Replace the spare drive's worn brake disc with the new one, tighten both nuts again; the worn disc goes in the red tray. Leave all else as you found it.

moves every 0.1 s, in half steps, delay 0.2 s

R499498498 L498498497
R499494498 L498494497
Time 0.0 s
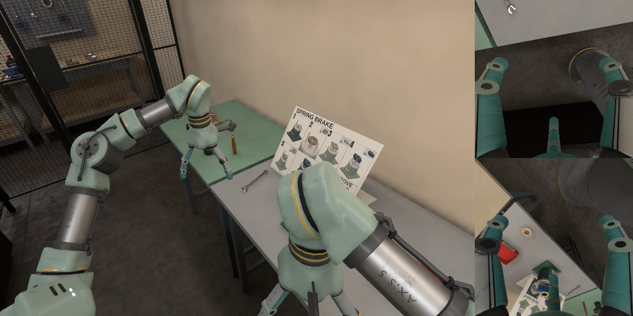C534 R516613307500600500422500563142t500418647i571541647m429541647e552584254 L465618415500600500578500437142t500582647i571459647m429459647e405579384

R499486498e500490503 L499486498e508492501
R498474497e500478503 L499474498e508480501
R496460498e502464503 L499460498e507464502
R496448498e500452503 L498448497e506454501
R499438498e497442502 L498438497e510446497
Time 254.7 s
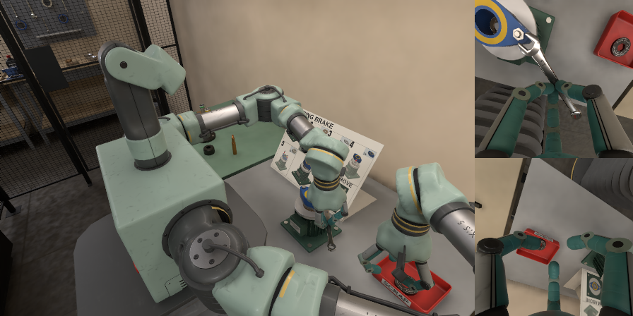C534 R568638334500600500453500588044t500470632i526515633m474515633e562577264 L546644376510599507598492482001t500512646i504494645m495495646e513579437

L495496509e498510508
L496496511e497510510
L496498511e497510510
L496498514e497500505
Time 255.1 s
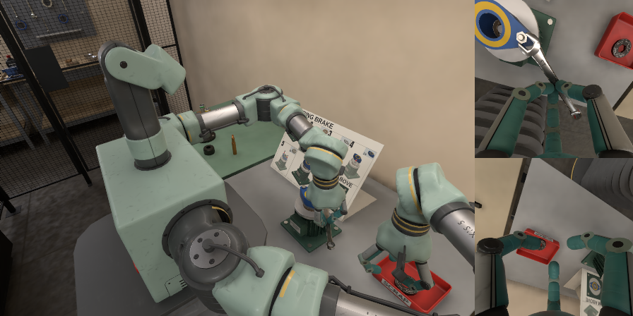C534 R568638334500600500453500588044t500470632i526515633m474515633e562577264 L546644378510599507598492481001t500512646i504494645m495495646e512579438

L496498511e497498505
L497496510e498498503
hold
hold
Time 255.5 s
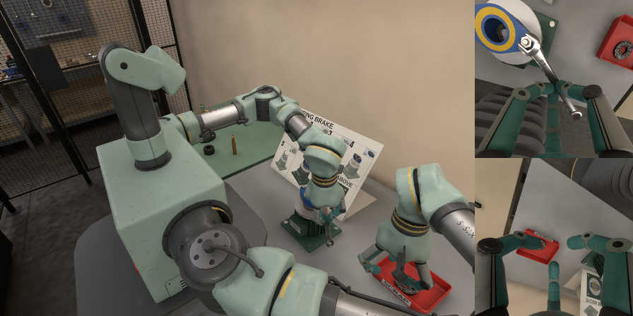C534 R568638334500600500453500588044t500470632i526515633m474515633e562578264 L545644380510599507598492481001t500512646i504494645m495495646e512580440

hold
hold
hold
L486498503500516500500
L477498507500532500500
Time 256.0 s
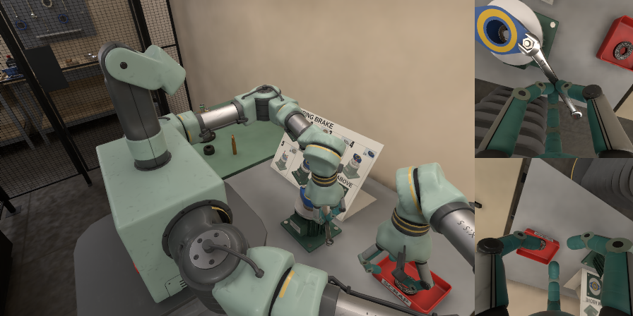C534 R568638334500600500453500588044t500470632i526515633m474515633e562577264 L545644380510599507598492482001t500512646i504494645m495495646e512580440

L468498511500544500500
L467496513500546500500
L467496516500546500500m528517475
L468496518500546500500
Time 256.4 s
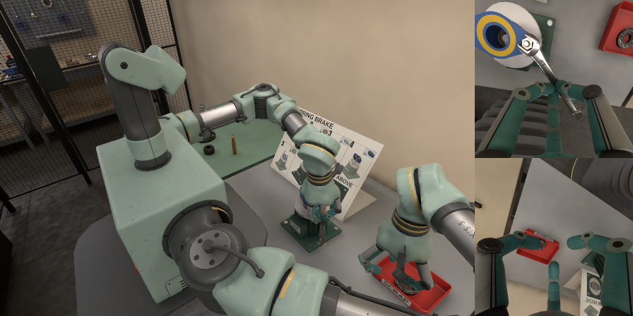C534 R568638334500600500453500588044t500470632i526515633m474515633e562577264 L542644381511599505592492462001t500512646i504495645m494496646e510579443

L470498519500548500500
L471498522500548500500
L472498523500548500500
L474496524500546500500
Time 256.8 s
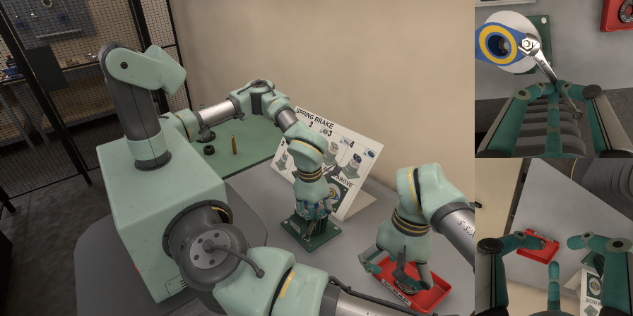C534 R568638334500600500453500588044t500470632i526515633m474515633e562577264 L538644383512599502581491441001t500512646i504495645m494496646e508578447

L476496528502546501500
L478498529502546501500
L480498530502548501500
L481498533500548500500
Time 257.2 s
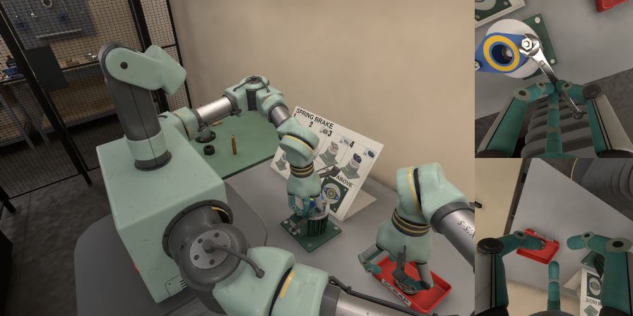C534 R568638333500600500453500588044t500470632i526515633m474515633e562577264 L534644387512599498559491420001t500512646i504495645m494496646e503576454

L482498534500548500500
L484498535500546500500
L487498534502546501500
L490498536502546501500
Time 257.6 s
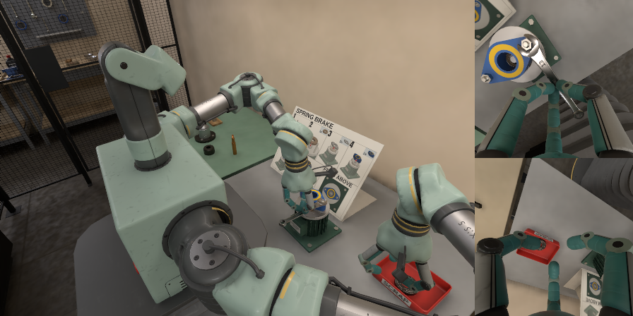C534 R568638333500600500453500588044t500470632i526515633m474515633e562577264 L532644391512599495538491408001t500513646i504495645m494497646e500575458

L492498537502548501500
L494498538502548501500
L495498539502548501500
L498498538502544501500
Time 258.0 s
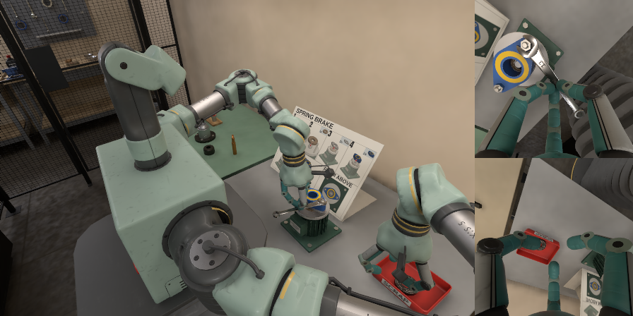C534 R568638333500600500453500588044t500470632i526515633m474515633e562577264 L531644397509599492509491401001t500513646i503496645m494497646e495573464

L499498530502532501500
hold
L497498512
L497498510503500499500
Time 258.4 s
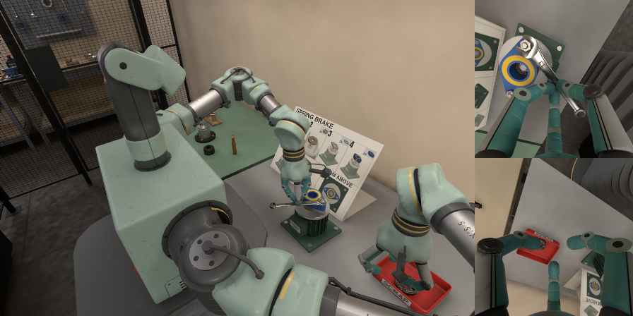C534 R568638333500600500453500588044t500470632i526515633m474515633e562577264 L531644400507599490489490401001t500513646i503496645m494497646e492572466

hold
hold
hold
L495498504503492499500
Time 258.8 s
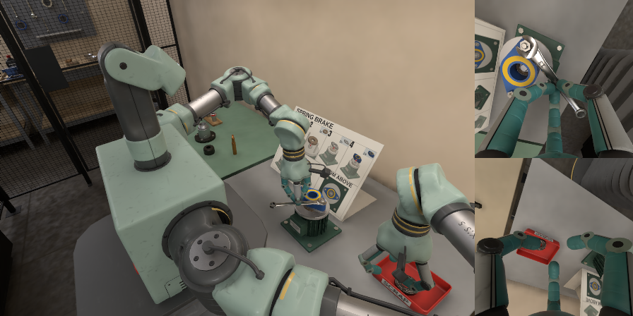C534 R568638333500600500453500588044t500470632i526515633m474515633e562577264 L531644400507599490488490401001t500514646i503496645m494497646e492572467

L497498498503482499500
L495498492502476501500
L496498488502474501500
L493498489502480501500
L492498490
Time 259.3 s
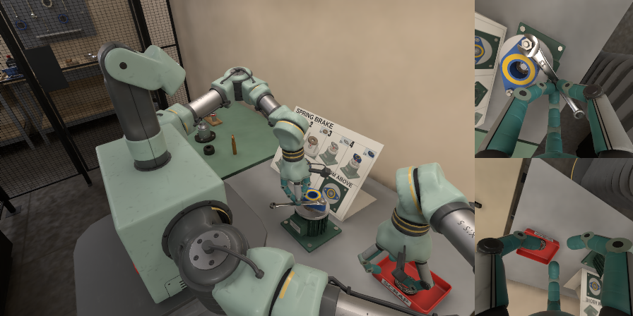C534 R568638334500600500453500588044t500470632i526515633m474515633e563577264 L531644400508599490495491401001t500513646i504496645m494497646e492572466

L487496495
L484496495
L480496495
L480496495
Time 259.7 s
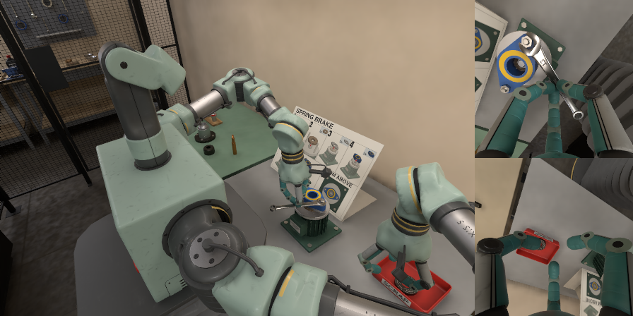C534 R568638334500600500453500588044t500470632i526515633m474515633e562577263 L530644398508599492504492400001t500513646i504496645m494497646e494572465

L481498496
L488498497
hold
hold
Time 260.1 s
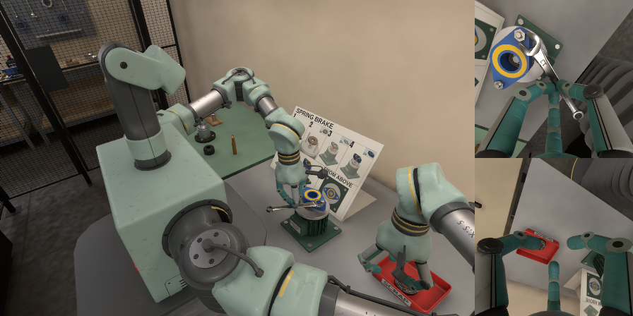C534 R568638334500600500453500588044t500470632i526515633m474515633e562577263 L527644397509599492504492400001t500513646i504496645m494497646e493572465

L496496500
hold
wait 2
L496486500
L496476500500496500500
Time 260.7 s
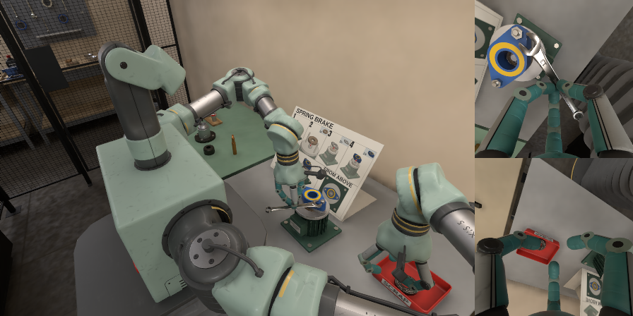C534 R568638334500600500453500588044t500470632i526515633m474515633e562577263 L527644397508599492504492400001t500513646i504496645m494497646e493572465

L496470500501478498500
L493472500501454498500
L493480500499436497500
L496488500499428497500e507514497
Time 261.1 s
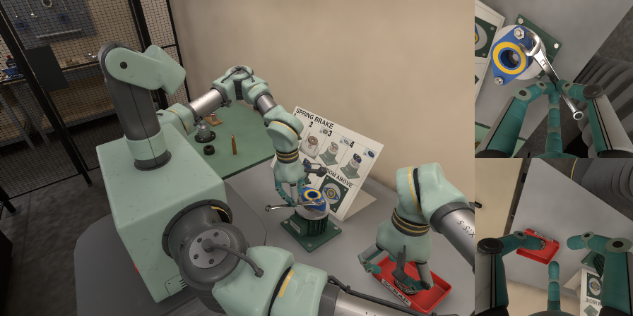C534 R568638334500600500453500588044t500470632i526515633m474515633e562577263 L527641397509599492507492401001t500513646i504496645m494497646e493571465

L496496500498426496500
L497498501498424496500
L497498501497426493500
L497498501497430493500
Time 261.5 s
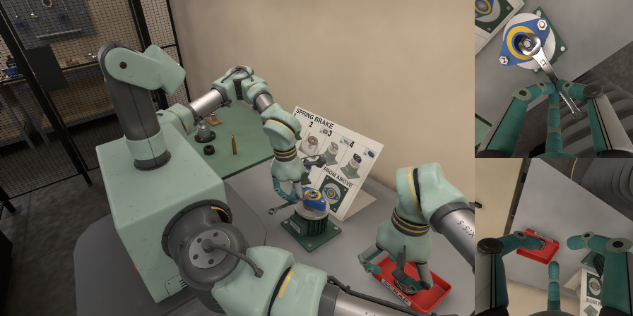C534 R568638334500600500453500588044t500470632i526515633m474515633e562577263 L526639397512599496544491411001t500513646i504496645m494497646e494572464

L496498500497442493500
L497500498498458496500
L496506500499476497500
L497512498
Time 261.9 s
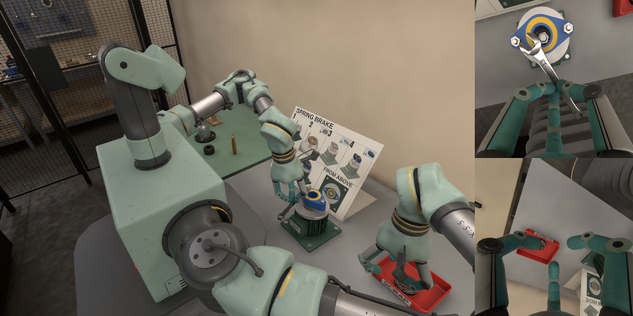C534 R568638334500600500453500588044t500470632i526515633m474515633e562577263 L526639397517599500575488435001t500513646i504496645m494497646e495574463

L496518500
L496520500
L497516501
L496512502
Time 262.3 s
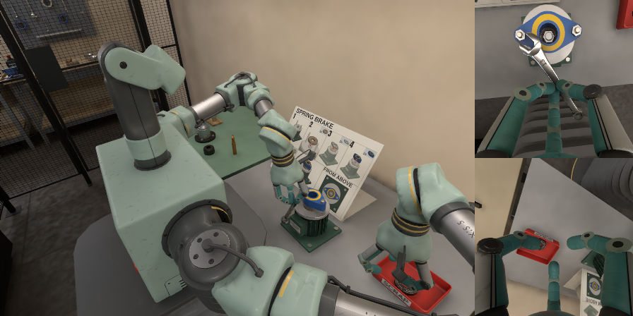C534 R568638334500600500453500588044t500470632i526515633m474515633e562577263 L526642397517598502582487444001t500513646i504496645m494497646e496577463

hold
hold
hold
hold
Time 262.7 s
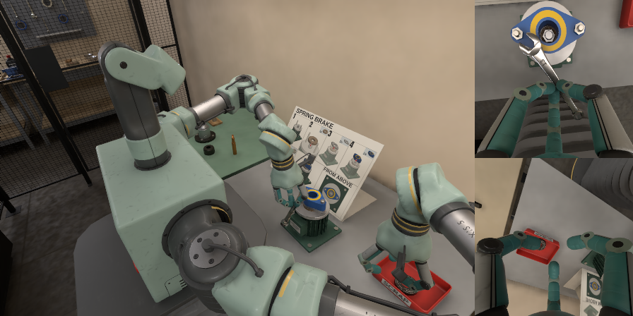C534 R568638334500600500453500588044t500470632i526515633m474515633e562577263 L526644397517598502582487444001t500513646i504496645m494497646e496578463

hold
L498498503498498499500
L500498504
hold
L498496503
L498496503
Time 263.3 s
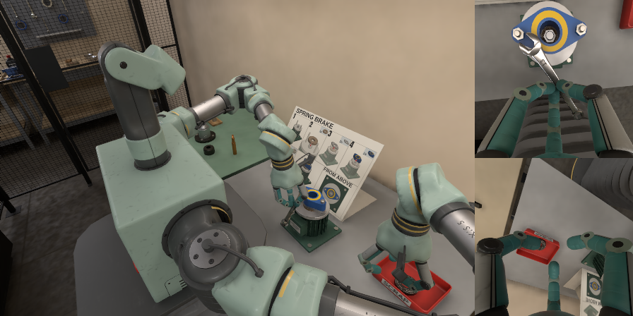C534 R568638334500600500453500588044t500470632i526515633m474515633e562577263 L526644398518598501582486444001t500513646i504496645m494497646e496578463

L498496503
L499498506
L499498506
L499498509
